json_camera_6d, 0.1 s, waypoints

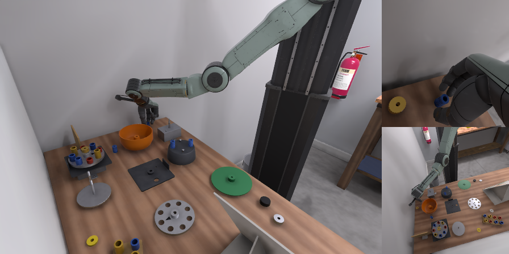R -229 -21 1081, -3 87 49, 26 -46 85, 35, tips 19 29 149, 31 83 150, 8 83 150, -13 48 79. Base. Camera 1401, 3 -88 -48
{"arm": {"position": [-0.229, -0.021, 1.081], "rotation": [-0.965, -0.154, 0.214, 0.262, -0.461, 0.848], "gripper": 0.035, "thumb": [0.019, 0.029, 0.149], "index": [0.031, 0.083, 0.150], "middle": [0.008, 0.083, 0.150], "ring": [-0.013, 0.048, 0.079]}, "base": [0.000, 0.000, 0.000]}

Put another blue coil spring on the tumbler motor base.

{"arm": {"position": [-0.228, -0.021, 1.081], "rotation": [-0.965, -0.158, 0.210, 0.261, -0.464, 0.846], "gripper": 0.029, "thumb": [0.019, 0.034, 0.149], "index": [0.031, 0.080, 0.150], "middle": [0.008, 0.079, 0.150], "ring": [-0.013, 0.049, 0.079]}, "base": [0.000, 0.000, 0.000]}
